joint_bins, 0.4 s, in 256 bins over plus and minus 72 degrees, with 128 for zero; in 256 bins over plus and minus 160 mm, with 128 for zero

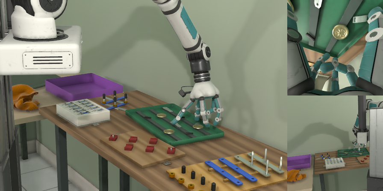R joints -35 74 67 -26 45 64, 612 294 44, 13 -29 -95, 98 -13 17, 96, tips 0 -124 123, 108 -37 132, -12 -17 94, -14 20 147, -23 -7 147. Torso joints 866. Camera 193 -1296 634, 11 95 -29, 99 -11 1

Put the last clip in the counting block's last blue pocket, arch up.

125 127 126 130 132 128 156 128 128 128 128 128 128 128 128 128 128 128 128 128 128 128 128
